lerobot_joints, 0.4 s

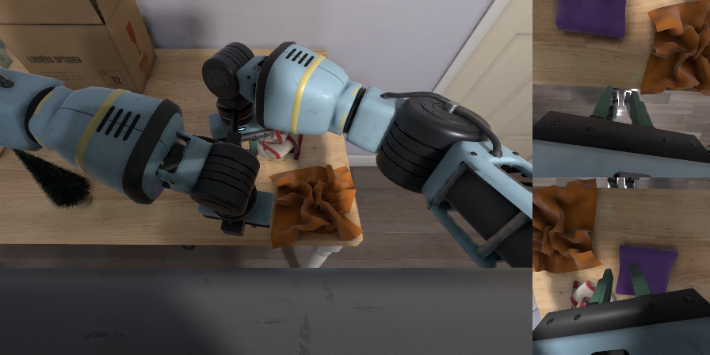R joints 95 -4 -82 60 77 -96 -132, 504 48 859, -15 -5 -99, -25 97 -1, 31. L joints 111 20 -109 123 67 -75 97, 362 43 858, 16 -3 -99, -17 -98 0, 31. Torso joints 440. Base. Head 0 58. Camera 164 0 1337, 53 0 -85, 0 -100 0
{"right_j1.pos": 95.5, "right_j2.pos": -3.6, "right_j3.pos": -82.1, "right_j4.pos": 60.0, "right_j5.pos": 77.1, "right_j6.pos": -95.6, "right_j7.pos": -131.8, "right_grip.pos": 28, "left_j1.pos": 110.6, "left_j2.pos": 20.3, "left_j3.pos": -109.4, "left_j4.pos": 122.8, "left_j5.pos": 67.4, "left_j6.pos": -75.3, "left_j7.pos": 97.2, "left_grip.pos": 28, "t1.pos": 439.7, "forward.pos": 0.0, "left.pos": 0.0, "turn_left.pos": 0.0, "pan.pos": -0.1, "tilt.pos": 58.3}

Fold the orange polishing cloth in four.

{"right_j1.pos": 95.5, "right_j2.pos": -3.9, "right_j3.pos": -82.1, "right_j4.pos": 59.7, "right_j5.pos": 77.1, "right_j6.pos": -95.6, "right_j7.pos": -131.8, "right_grip.pos": 28, "left_j1.pos": 110.6, "left_j2.pos": 20.6, "left_j3.pos": -109.4, "left_j4.pos": 122.9, "left_j5.pos": 67.4, "left_j6.pos": -75.2, "left_j7.pos": 97.1, "left_grip.pos": 28, "t1.pos": 439.7, "forward.pos": 0.0, "left.pos": -54.6, "turn_left.pos": 0.0, "pan.pos": 0.0, "tilt.pos": 58.3}
